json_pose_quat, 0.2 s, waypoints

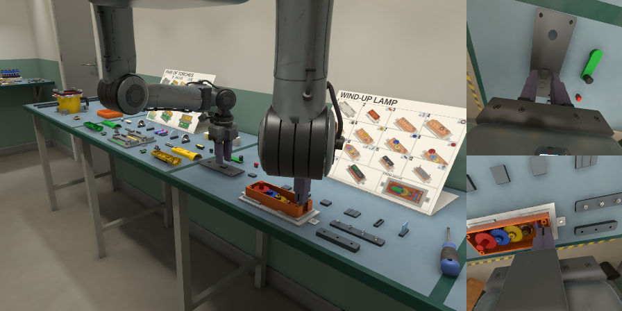R 313 -97 855, 0 -2 -100, -1 -100 2, 3. L 388 270 845, 0 0 -100, 100 0 0, 28. Base. Camera -362 -514 1245, 67 66 -34, 70 -71 0
{"right": {"position": [0.313, -0.097, 0.855], "rotation": [0.011, 1.000, -0.003, -0.001], "gripper": 0.003}, "left": {"position": [0.388, 0.270, 0.845], "rotation": [0.001, -0.708, -0.706, 0.000], "gripper": 0.028}, "base": [0.000, 0.000, 0.000]}

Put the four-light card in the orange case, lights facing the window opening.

{"right": {"position": [0.313, -0.097, 0.854], "gripper": 0.018}}
